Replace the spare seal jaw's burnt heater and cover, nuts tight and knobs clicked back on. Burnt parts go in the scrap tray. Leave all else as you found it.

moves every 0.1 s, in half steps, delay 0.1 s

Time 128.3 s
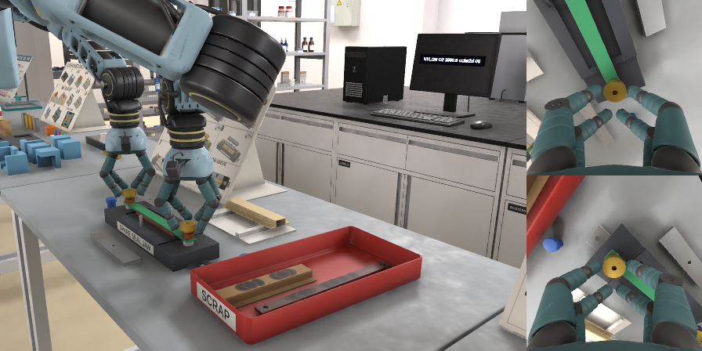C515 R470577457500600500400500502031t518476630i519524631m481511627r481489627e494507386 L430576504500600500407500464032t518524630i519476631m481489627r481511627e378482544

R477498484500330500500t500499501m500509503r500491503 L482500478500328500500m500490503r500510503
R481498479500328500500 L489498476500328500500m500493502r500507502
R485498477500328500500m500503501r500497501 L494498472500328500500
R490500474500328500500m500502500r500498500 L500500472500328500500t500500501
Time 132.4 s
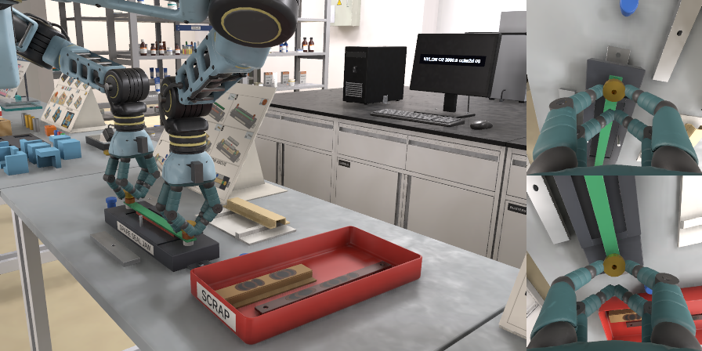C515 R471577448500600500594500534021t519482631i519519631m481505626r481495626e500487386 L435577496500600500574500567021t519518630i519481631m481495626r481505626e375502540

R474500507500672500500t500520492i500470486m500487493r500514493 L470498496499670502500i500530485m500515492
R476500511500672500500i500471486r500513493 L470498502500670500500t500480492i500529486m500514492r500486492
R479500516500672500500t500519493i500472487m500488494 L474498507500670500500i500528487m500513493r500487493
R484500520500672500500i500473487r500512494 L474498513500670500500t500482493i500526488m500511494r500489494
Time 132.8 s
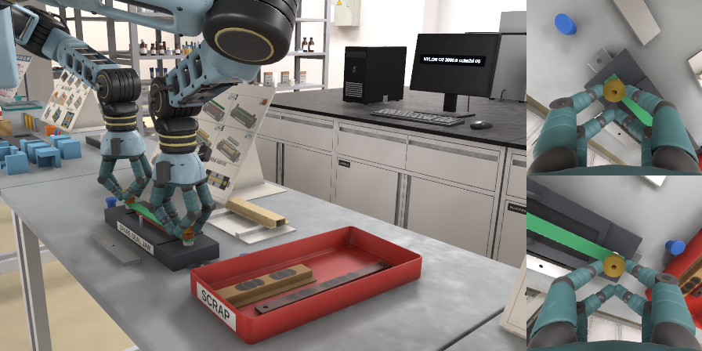C515 R467577449499600500579500439021t518481631i519519631m481506626r481495627e499493386 L430577495500600500596500473022t519519631i519481631m481495626r481506626e375496542

R490500522500672500500t500518493i500474488m500489494r500511494e490534510 L478498518500672500500i500525489m500510495r500490495
R495500525500672500500m500490495r500510495e490532512 L482498522502672501500t500483494i500524489
R501500524500670500500t500517494i500475489m500491495r500509495 L490498525502672501500m500509495r500491495
R505500525501670498500i500476490m500491496 L494498526502670501500i500523490r500491496e505462507
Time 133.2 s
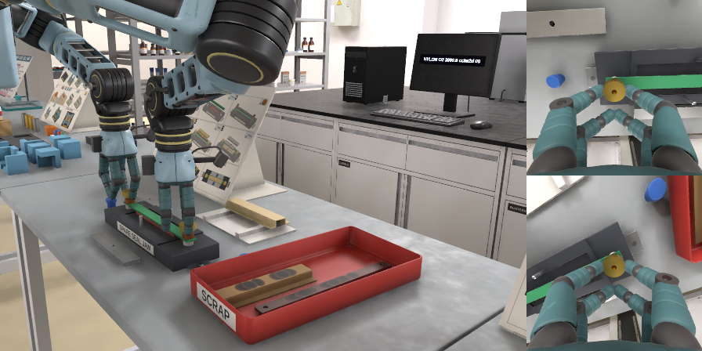C515 R465577452499600500501500400022t518481631i519519631m481506627r481495627e498499387 L427577498500600500539500408022t519519631i519481631m481495627r481506627e374490543

R511500522501670498500r500508496 L501498527500670500500e510462503
R516500518500672500500t501516494m500492496 L508498525500670500500t499484494m500508496r500492496e513462503
R521500515500672500500 L512498523500670500500i500522491e518466499
R524500509500672500500t501515495i500477491m500493497r500507497 L518498519500672500500t500485495i500521491m500507497r500493497e523468498
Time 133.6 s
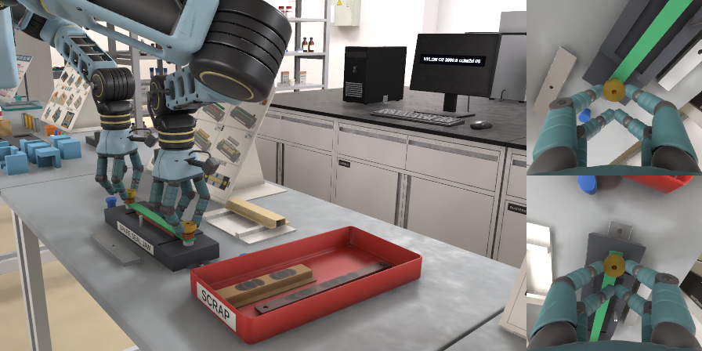C515 R467577456500600500423500436022t518481631i519519631m481506627r481494627e496503387 L427577502500600500453500412022t519519631i519481631m481495627r481506627e375485544

R526500503500672500500t500514495i500478491m500494497r500506497 L521498515500672500500e527470496
R527500496500672500500 L524498509500672500500
R526500490500672500500t500513496i500479492m500495498r500505498 L526498503500670500500t500486495i500520492m500506497r500494497
R523500488500662500500 L525498497500662500500
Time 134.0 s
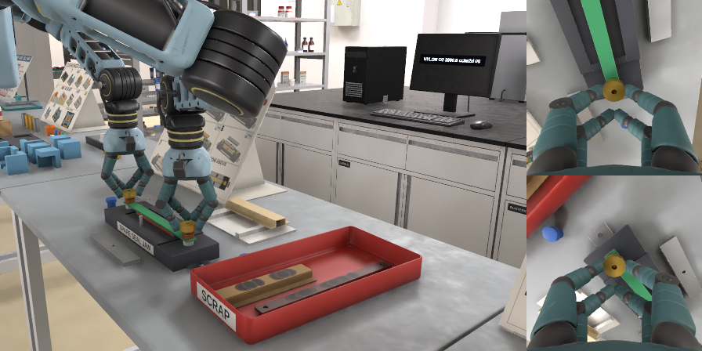C515 R471577457500600500402500520022t518481631i519520631m481506627r481494627e494507385 L431577504500600500402500481022t519519631i519480631m481494627r481506627e379481543

R516500487500622500500i500480492m500496498r500504498 L519498495501622498500t499487496i500519493m500505498r500495498
Rt500512496
Rt500511497i500482493m500497499r500503499
Rt500510497i500483494m500498499r500502499 L501498498500512500500t500487496i500518493m500504498r500496498
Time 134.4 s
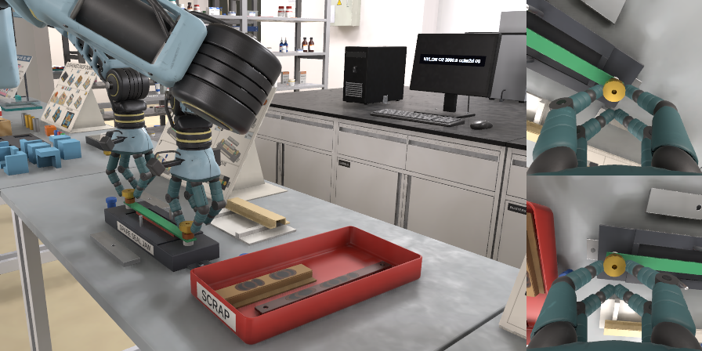C515 R473577455500600500432500573022t518481631i519520631m481506627r481494627e492510382 L433577504500600500409500542022t518519631i519480631m481494627r481507627e382479542

Rm500499499r500501499 Lt500488496i500517493m500503498r500497498
Rt500510497i500484494 Li500517494r500497499
Ri500485495m500500499r500500499 Lt500489497i500516494m500502499r500498499
Rt500507498i500488496m500499500 Lt500492498i500512496
Rt500502499i500496499m500499500r500501500 L498500499500498500500t500497500i500504499m500501500r500499500
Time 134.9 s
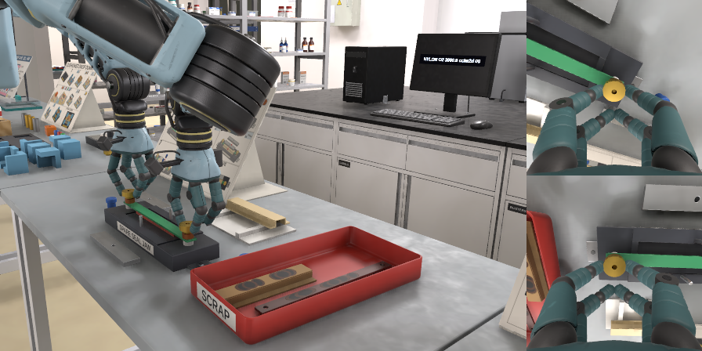C515 R473577455500600500434500575023t518481631i519520631m481507627r481493627e492510382 L434577504500600500410500545023t519519631i519480631m481494627r481507627e383479542

R497500500500488500500t500499500i500501500m500501500r500499500 L497500500500488500500t500501500i500499500m500499500r500501500
R492500504500448500500t500497500i500503500m500503500r500497501 L490500500500446500500t500503500i500497500m500497500r500503500
R485500509500400500500t500495500i500505500m500505501r500495501e511482522 L483500502500398500500t500505499i500495500m500495500r500505500
R478500508501360498500t500493500i500505499m500512502r500488502 L476500498500360500500t500506499i500494500m500488502r500512502
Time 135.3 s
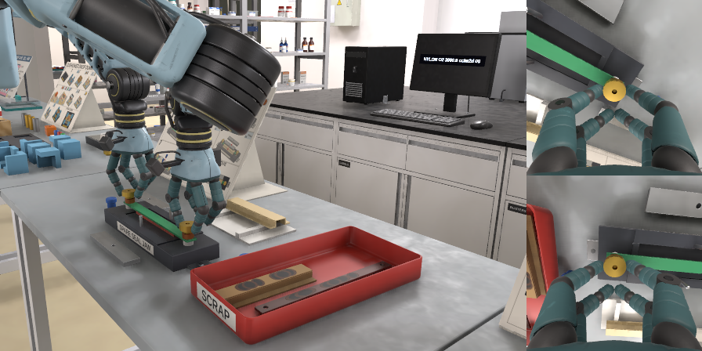C515 R473577456500600500421500561029t518478631i519523632m481509627r481491628e493509383 L433577504500600500403500525029t519523631i519477631m481491627r481509627e381480543

R474498507501340498500t500497500m500513503r500487503 L473498496500340500500t500504500i500497500m500487503r500513503e470516509
R470498502501332498500i500500499m500511503r500489503 L471498492501334498500t500501500i500500499m500488503r500511503
R471498497500330500500i500499500m500507502r500493502 L473498486501330498500t500499500i500501500m500492502r500507502
R473498489500330500500i500498500m500504501r500496501 L479500481500330500500t500498500r500504501
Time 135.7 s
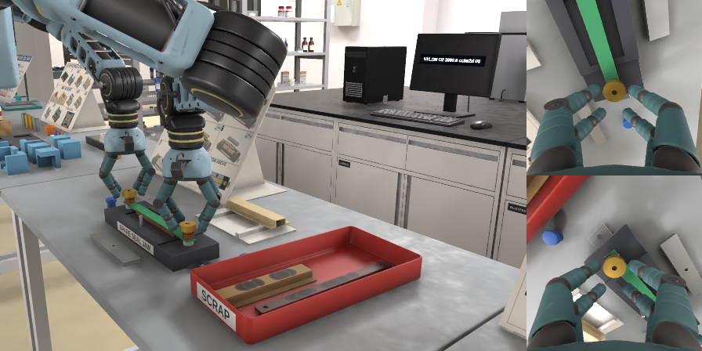C515 R469577457500600501400500492035t518475631i519526631m481521630r481479630e494506386 L429577504500600500411500454035t519526631i519475631m481479630r481521630e378482544

R477498484500330500500 L483500476500328500500
R481498479500328500500e513468506 L489500476500328500500r500502500e491530498
R485500477498328499500m500501500r500499500e515464504 L494500472500328500500m500499500
R490500474500328500500 L500500472500328500500
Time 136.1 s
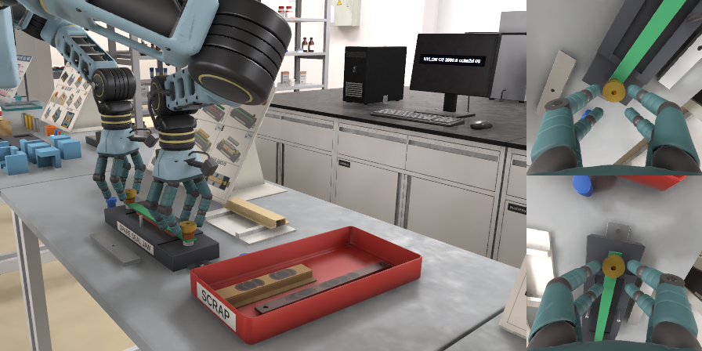C515 R466577454500600501454500411033t518475631i519525631m481524631r481476631e497501387 L427577500500600500491500400033t519524631i519475631m481476631r481524631e374488544

R494498472500328500500 L504500473500328500500
R503498471500330500500 L512498476501328498500
R507498472500330500500 L516498480501328498500
R515500476500330500500e511462493 L521498484501328498500
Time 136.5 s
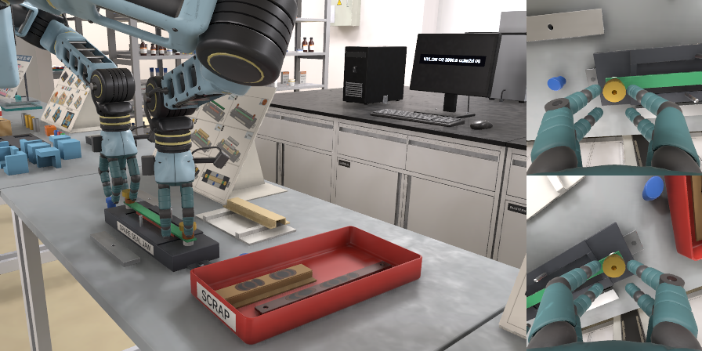C515 R465577451500600501530501405033t518475631i519525631m481524631r481476631e498497386 L428577497500600500564500423033t519524631i519475631m481476631r481525631e374492543

R516500480500328500500e510462498 L523500488500328500500
R520500485500328500500e509462502 L523500493500328500500
R523498490498328499500e507466503 L526500500500330500500
R527498496500328500500e507464508 L523500506500330500500
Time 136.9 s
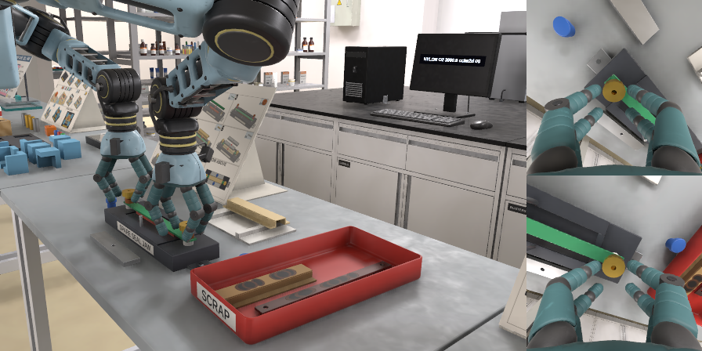C515 R468577448499600500593501464033t518475631i519525631m481524631r481476631e500491385 L432577495500600500600500503033t519524631i519475631m481476631r481525631e375498541

R526498500500328500500 L521500512500330500500
R525498507500328500500 L517500517501328498500e493524492
R520498514500330500500 L514500521501328498500
R516498518500330500500 L508500525501328498500
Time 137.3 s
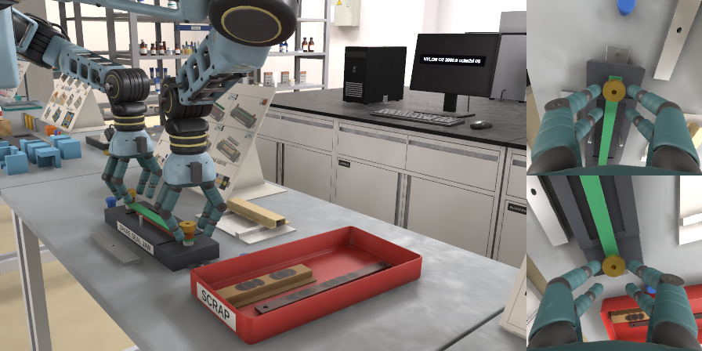C515 R472577448499600500586500551033t518475631i519525631m481524631r481476631e501486386 L435577497500600500561500580033t519524631i519475631m481476631r481525631e375502539

R512498523500328500500 L503500525500328500500
R508498525501328498500 L495498525500328500500
R503500525501336498500e499478540 L491498524500338500500
R501500518501378498500e498480534 L491500518500378500500
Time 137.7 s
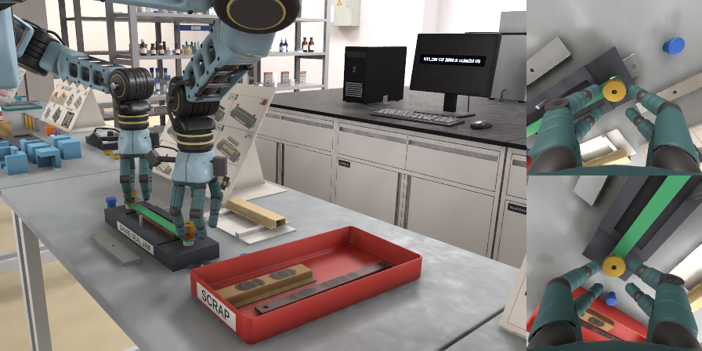C515 R474577452500600500504500600033t518475631i519525631m481524631r481476631e501482392 L436577501500600500465500594033t519524631i519475631m481476631r481525631e370507538

Re498484524 L494500511
R499498504498468499500
R498498499
hold
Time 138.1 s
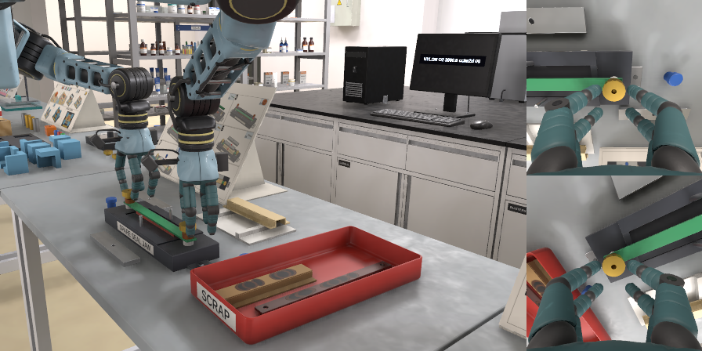C515 R474577454500600500473500596033t518475631i519525631m481524631r481476631e501480395 L435577503500600500438500578033t519524631i519475631m481476631r481525631e369508538

hold
R498498499500502500500t501505500i500496500m500496500r500505500 Lt500495500i500506500m500504500r500496500
L498498496500504500500
R497498497500506500500t500505500i500496500m500496500 L498498496500506500500t500495500m500504500r500496500
R498498496500514500500t500505500i500496500m500496500r500505500 L499498494500514500500t500499500i500501500m500504500r500496500
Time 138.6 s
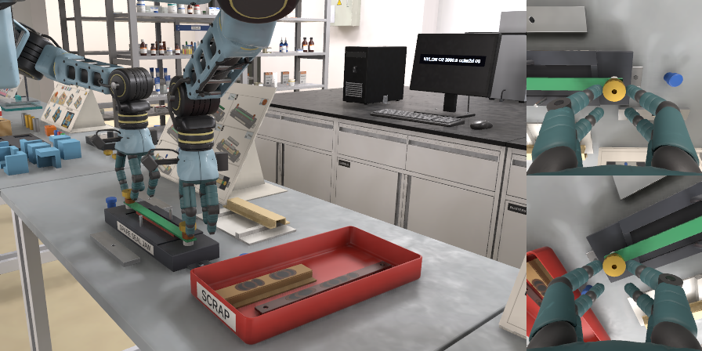C515 R474577454500600499473501596027t519479631i519522631m481521631r481479631e501480395 L435577503500600500438500579026t519521631i519479631m481479631r481522631e369508538

R498498490500554500500t500501500i500499500m500496500 L503498490500554500500m500504500r500496500e515488504
R497498482500600500500t500516494i500477491m500478491r500523491 L505498484500600500500t500491497i500514496m500511497r500489497e525482505
R495500475500640500500t500530483i500458473m500460474r500540473 L505498478500640500500t500475489i500536481m500532483r500468483e529476505
R491500472500660500500t500535479i500453465m500458467r500542466 L503498474500660500500t500464478i500549462m500544465r500455465e529476505
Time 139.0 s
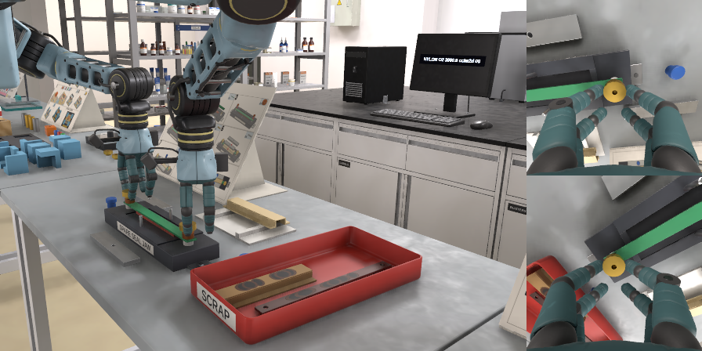C515 R474577452500600499503501600022t518481631i519520631m481509628r481492628e501481393 L436577501500600500464500593023t519520631i519480631m481486630r481514630e371506539

R486498476501668498500t500529484i500458472m500473480r500527479 L497498472500666500500t500465479i500548463m500535471r500465471e526476506
R481498479501670498500t500526487i500461476m500477485r500522484 L491498472500670500500t500470484i500543470m500525481r500474481e523474506
R477498484501670498500t500524489i500464479m500480487r500520487 L485498475500670500500t500473486i500541473m500522484r500477484
R474498487502672501500t500523489i500465480m500481488r500519487 L482498478500672500500t500474487i500539475m500521486r500479486
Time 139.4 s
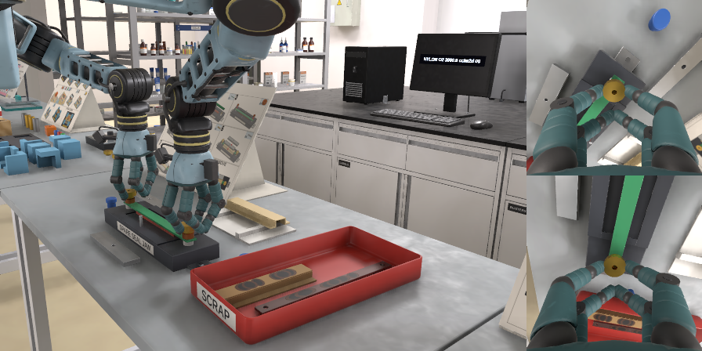C515 R473577449500600499570500571021t518482630i519519631m481505626r481496626e501484389 L436577498500600500538500593021t519518630i519481631m481495625r481505625e374504539

R474498494502672501500t500522490i500466482m500482489r500517489 L477498484500670500500t500475488i500538477m500520487r500480487
R473500499502672501500t501521491i500467483m500483490 L473498489500670500500m500519488r500481488
R473500504500672500500i500468483m500484490r500516490 L471498495500670500500t499476489i500537478m500518488e504464511
R476500511500672500500t501520491m500484491 L472498500500672500500i500536479m500518489r500482489
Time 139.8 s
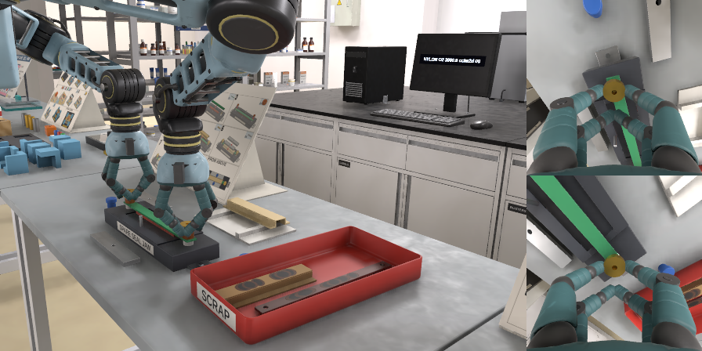C515 R468577448500600500598500479021t518482630i519519631m481506626r481495626e500490386 L432577495500600500598500518021t519519630i519481631m481495626r481505626e375499541

R480498515500672500500t500520491i500469484r500515491 L474498507500672500500t500477490
R484498520500672500500 L476498511500672500500m500517489
R488500521500672500500e490534510 L479498516500670500500i500535480
R494500523501670498500e490532510 L484498520500670500500t500478490m500517490r500483490
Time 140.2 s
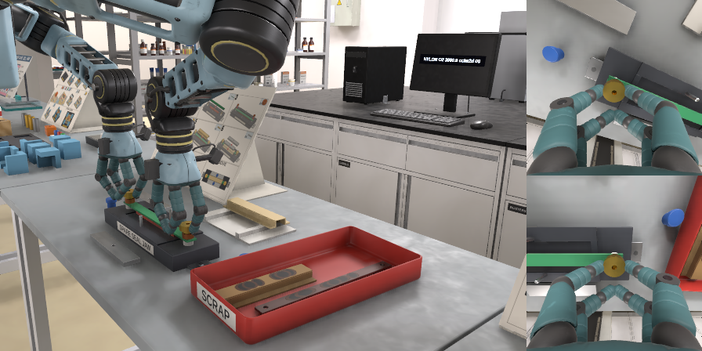C515 R466577450500600500554500416021t519481630i519519631m481506626r481495626e499495386 L429577496500600500582500443021t519519630i519481631m481495626r481505626e375494542

R500500523501670498500e490530510 L490498522500670500500
R505500522501670498500 L495498525500672500500
R511500522501672498500 L501498524500672500500i500534481m500516490r500484490
R516500518500672500500 L507498523500672500500e513462503
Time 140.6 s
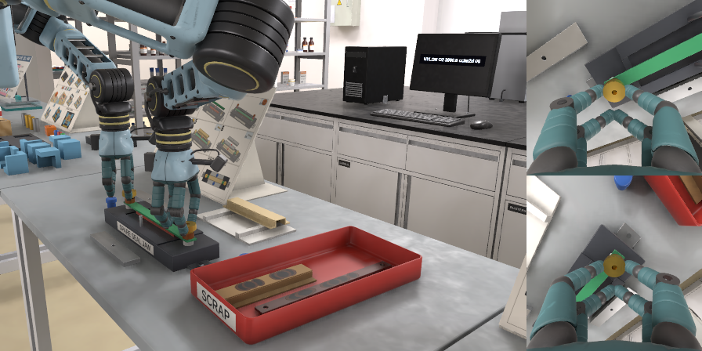C515 R465577454500600500469500405021t519482630i519519631m481506626r481495626e497500388 L427577499500600500507500400021t519519630i519481631m481495626r481505626e374489544

R520498514500672500500 L512498520500670500500
R522498508501672498500 L516498518500670500500
R524498502501672498500i499468483r500516490e490522487 L521498512500670500500
R525498497501672498500 L524498509500672500500
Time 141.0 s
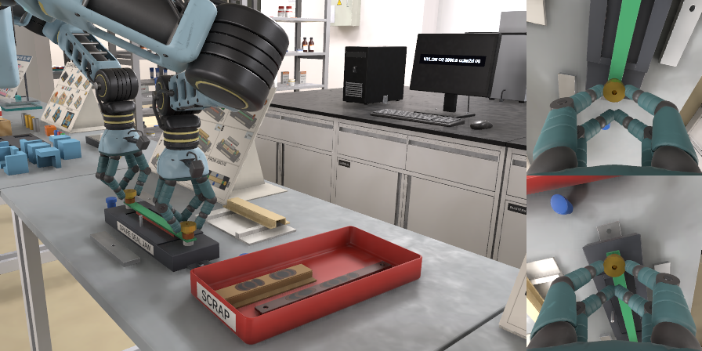C515 R469577457500600500403500476021t519482630i519519631m481506626r481495626e495506387 L429577503500600499420500441021t519519630i519481631m481495626r481505626e377483544

R523500490501670498500 L526498503500672500500
R521500486500662500500 L525498497500664500500
R514498489500622500500 L519498495501622498500
hold
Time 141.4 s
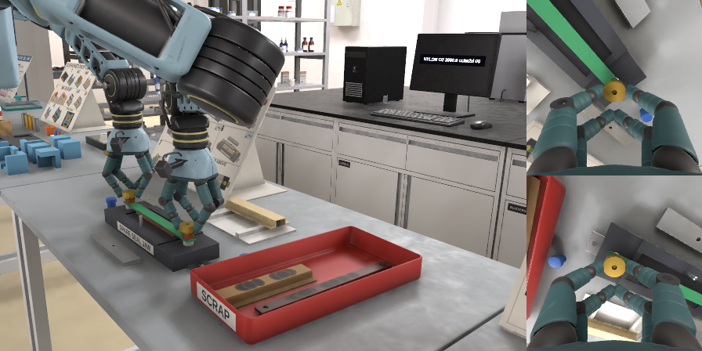C515 R472577456500600500414500551021t519482630i519519630m481506626r481495626e493508384 L432577504500600499401500514021t519519630i519481631m481495626r481505626e381480543

L505498497500532500500
L501498498500512500500i501535480m500517490r500483490
hold
hold
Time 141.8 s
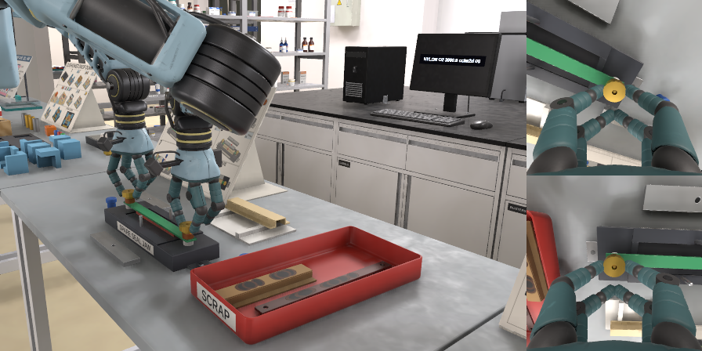C515 R473577455500600500434500575021t519481630i519519630m481506626r481495626e493510383 L434577504500600500410500544021t519519630i519481631m481495626r481505626e383480542

hold
Rt500516494i499475489m500487493r500513493 L498498499500496500500t500482493i501528486m500513492r500486492
R497498500500490500500t500506498i500491497m500496498r500504498 L497498500500486500500t500494498i500510497m500505498r500495498
R492498504500448500500t500499500i500501500m500501500r500499500 L490498500500446500500t500501500i500499500m500499500r500501500e492498504
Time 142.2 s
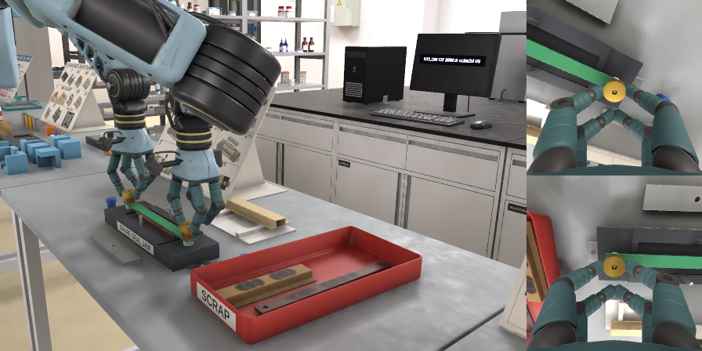C515 R473577455500600500434500575022t519481630i519519631m481506626r481495626e493510382 L434577504500600500411500545022t519519630i519481631m481495626r481505626e383480542

R484500507500400500500t500497500i500503500m500503500r500497500 L483498502500398500500t500503500i500497500m500497500r500503500
R478500508500360500500t500495500i500505500m500505500r500496500 L474498500500360500500t500504500i500495500m500496500r500505500
R474498507500340500500e513474526 L473498496500340500500
R473498501500332500500i500502500e515470523 L472500490500332500500
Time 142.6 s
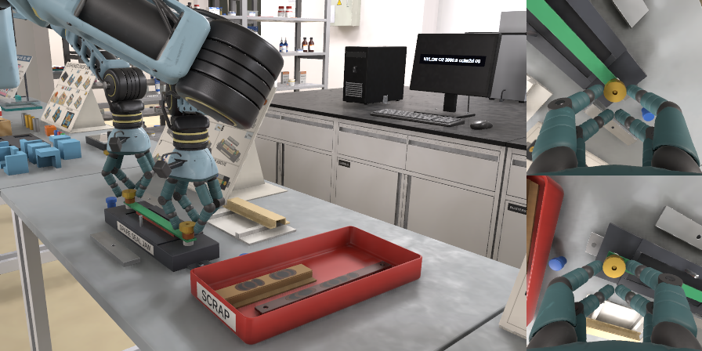C515 R471577457500600500403500525031t519476631i519524631m481510626r481491627e494508385 L431577504500600500401500486031t519524631i519477631m481491626r481510626e379481543

R473498496500330500500t500500501i500499500m500508502r500490502e513470518 L474500487502330501500t500499500m500491503r500508503
R473500489500328500500i500499500m500510503r500488503e513472513 L478500482500328500500t500500501m500489504r500510504
R475500483500328500500m500510504r500488504e512472507 L482498478500328500500m500488504r500511504
R481500479500328500500i500501500m500508503r500492503e513470503 L489498473501328498500m500491502r500508502
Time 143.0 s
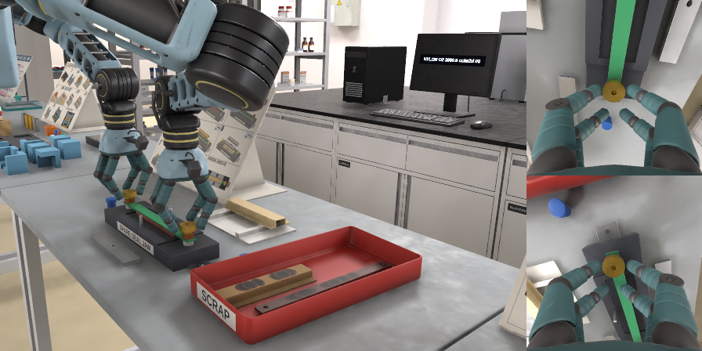C515 R467577456500600500420500440031t519476631i519524631m481519629r481481629e496503388 L428577502500600500449500414032t519524631i519476631m481481630r481519630e375485544

R485498477500330500500t500499500r500495502e513468500 L493500471500328500500r500505501
R490498474500330500500m500503501r500497501e513466497 L500500472500328500500m500497501r500503501
R494498472500330500500e512464494 L506500474500328500500
R503500471500328500500 L512500476500328500500
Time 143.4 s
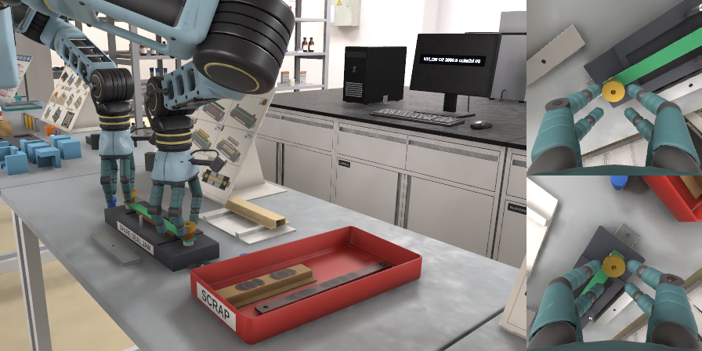C515 R465577453500600500486500401033t519475631i519525631m481523631r481477631e497499387 L427577498500600500525500403032t519524632i519476631m481476631r481523631e374489544

R507500472500328500500m500501500r500499500 L518498478501328498500r500501500
R515500476500328500500 L521498484501328498500
R516498480500328500500 L523498488501330498500
R520498485500328500500 L525500495500330500500e507532488
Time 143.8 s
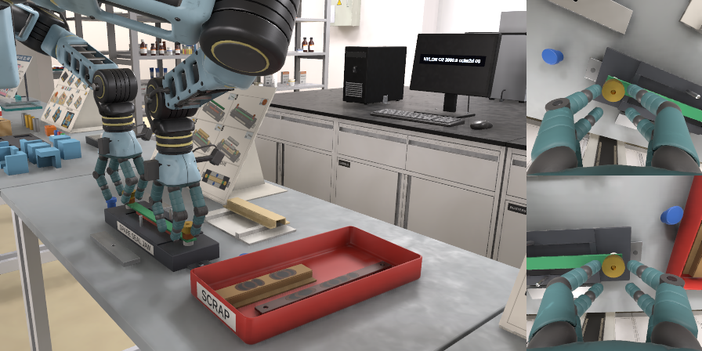C515 R466577449500600501568501427033t519475631i519525631m481524631r481476631e499494386 L430577495500600500591500459032t519524632i519476631m481476631r481524631e375495542

R522498489498330499500 L526500500500328500500
R524498496498330499500e508462509 L523500506500328500500
R526498503498330499500e506464518 L521500512500328500500
R524498509500328500500e505464522 L517500517501328498500
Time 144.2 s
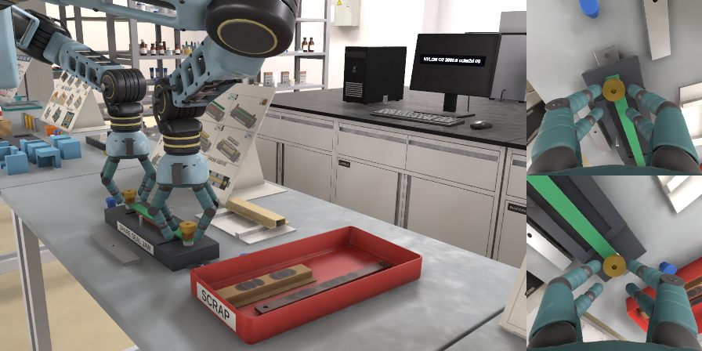C515 R470577448500600500600500508033t519475631i519525631m481525631r481476631e500489385 L434577495500600500589500545032t519524632i519476631m481476631r481525631e376500540

R523498513500328500500 L514500521501328498500
R517498517500328500500 L507500523501328498500
R514498521500328500500 L503498525500330500500
R508500525500328500500 L497500526500330500500e475522495
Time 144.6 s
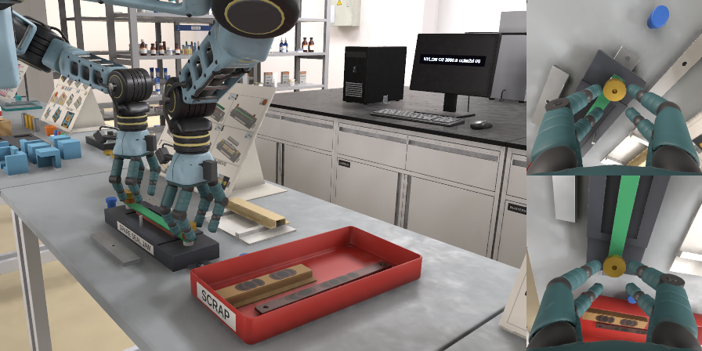C515 R474577450500600500547500588033t519475631i519525631m481525631r481476631e501483390 L436577499500600500509500600032t519524632i519476631m481476631r481525631e373505539

R503500525500336500500 L491500524500338500500e475518495
R501498518500378500500 L491500518500378500500
hold
R497498503
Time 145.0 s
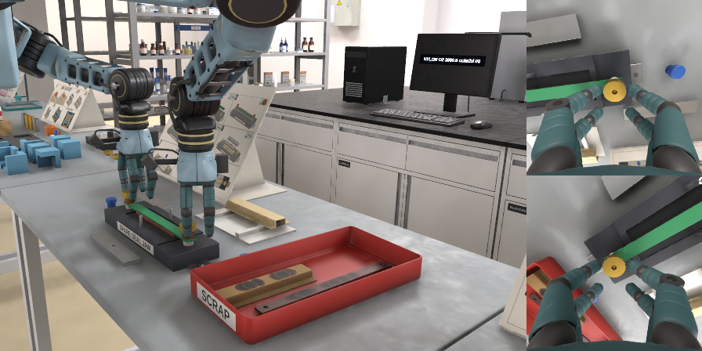C515 R474577453500600500481500598033t519475631i519525631m481525631r481476631e501481394 L436577502500600500445500583032t519524632i519476631m481476631r481525631e370507538

hold
hold
hold
Rt500506500i500496500m500495500r500505500 Lt500494500i500505500m500505500r500495500
R498500499501504498500 L500498497500502500500
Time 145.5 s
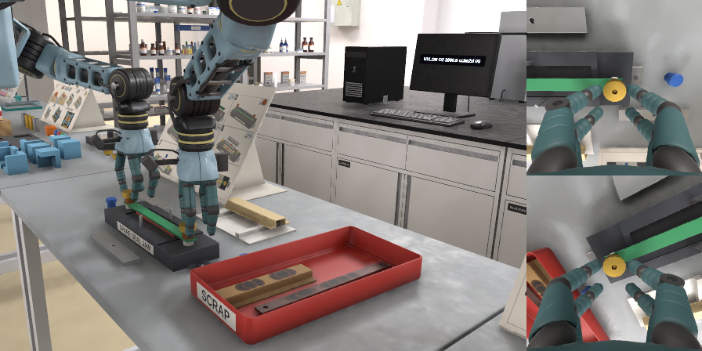C515 R474577453500600500473500596033t519475631i519525631m481525631r481476631e501481395 L435577503500600500438500579032t519524632i519476631m481476631r481525631e369508538

Rt500506499i500496500r500505500 L500498497500504500500t500494500i500505500m500505500r500495500
R500498497500514500500t500501499i500496500m500495500r500505500 L501498496500514500500t500499499i500505500m500504500r500495500
R500498490500548500500i500496500 L503498493500550500500t500483493i500523490m500522491r500478491
R500498484500590500500t500508498i500490497m500490497r500510497 L506498487500590500500t499470484i500540475m500539476r500461476
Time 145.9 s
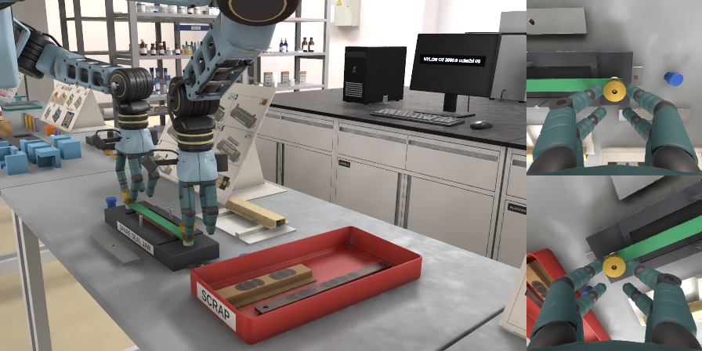C515 R474577453500600500475500597025t519479631i519521631m481520631r481481631e501481394 L435577502500600500440500580025t519521632i519479632m481481631r481519631e369508538

R498500477500624500500t500524490i500469485m500470484r500530484e502510476 L505498481500624500500t499466481i500544468m500540470r500461471
R495500478500642500500t500535480i500454467m500457467r500543466e501514473 L503498477500640500500t500471485i500540474m500524482r500476483
R490500477500648500500t500534479i500454466m500465471r500536470 L500498474500648500500t500474487i500537477m500520486r500480487
R486500479500650500500t500531484i500457471m500473480r500528479 L495498475500650500500t500476489i500535480m500518489r500482489
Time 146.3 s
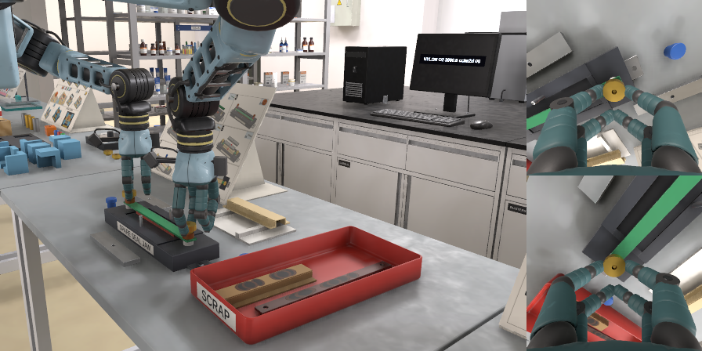C515 R474577451500600500527500596021t519482630i519519631m481505626r481495626e501482391 L436577500500600500488500599021t518518630i519481631m481495626r481505625e372506538

R483498483500650500500t500528486i500460475m500475483r500525483 L489498476500650500500t500477490i500534481m500517490r500483490e521474506
R480498486500652500500t500527487i500461476m500477484r500524484 L486498479500650500500t500478490i500533482m500516490r500484490e517472508
R479498491500652500500t500526488i500462478m500478486r500522485 L482498481500650500500t500478491i500532483m500516491r500485491e514470509
R477500494500652500500t500525489i500464480m500480488r500521487 L479498485500652500500t500479491i500531483m500515491r500486492
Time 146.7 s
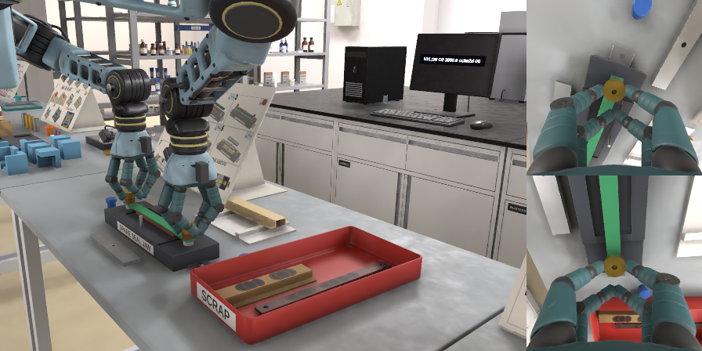C515 R472577448500600500587500549021t518482630i519519631m481505626r481495626e501486387 L435577497500600500562500579021t519519630i519481631m481495626r481505626e375503539

R477500500500652500500t500524490i500465481m500481489r500520488 L478498490500652500500
R477500502500652500500t500523490i500467482m500482489r500518489 L477498494500652500500i500530484m500514491r500487492
R478500508500652500500t500522491i500468484m500483490r500517490 L476498498500650500500t500480492m500514492
R480500512500652500500t500521491i500470485m500484491r500516491e493530505 L476498504500650500500
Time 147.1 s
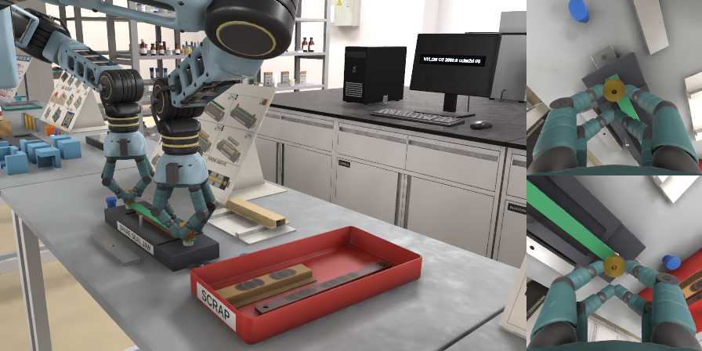C515 R468577448500600500596500473021t518481630i519519631m481505626r481495626e500490386 L432577495500600500599500511022t519519630i519481631m481495626r481505626e375499541

R483500515500652500500t500521492i500471486m500485492r500515492e494528508 L478498508500650500500e498464512
R486500517501644498500t501520492i500472486m500486492r500514492e494526508 L480498512500644500500
R491500514501608498500i500472487m500487493 L487498510500608500500
Rt501519492i500473487r500513492
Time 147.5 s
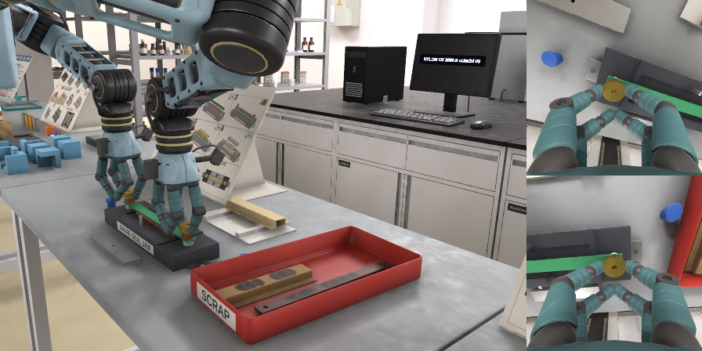C515 R466577450500600500549500413022t518481631i519519631m481506626r481495627e499495387 L429577496500600500578500438022t519519630i519481631m481495626r481506626e375494542

R499500502502530501500t500519493m500488494r500513493
Ri500473488
L498498499500504500500
R500500497500502500500
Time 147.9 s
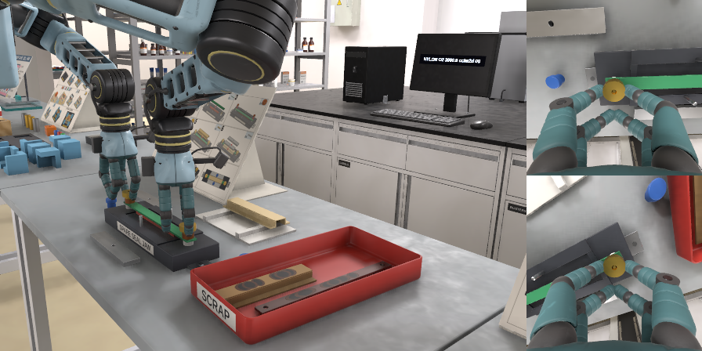C515 R465577451500600500523500403022t518481631i519519631m481506627r481495627e498497387 L428577497500600500558500419022t519519630i519481631m481495626r481506626e375492543

Rt501518494i499475489m500489494r500511494
hold
hold
Rt500517494i499477490m500491495r500510495
